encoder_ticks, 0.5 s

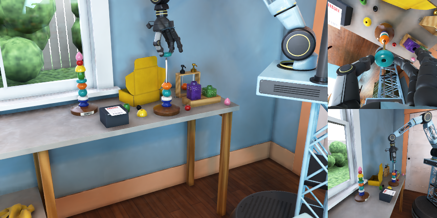R joints -4 29 -7 96 7 63 94, 705 2 337, -13 5 -99, -17 -98 -3, 51, tips 0 -33 176, 30 95 176, 0 42 178, -30 95 176. Torso joints 566. Camera -100 1554 666, 44 -83 -35, -89 -46 -1
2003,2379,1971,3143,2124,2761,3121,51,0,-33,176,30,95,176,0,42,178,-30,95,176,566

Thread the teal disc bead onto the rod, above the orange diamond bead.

2003,2395,1972,3156,2127,2731,3118,37,0,-15,171,30,95,176,0,11,170,-30,95,176,566
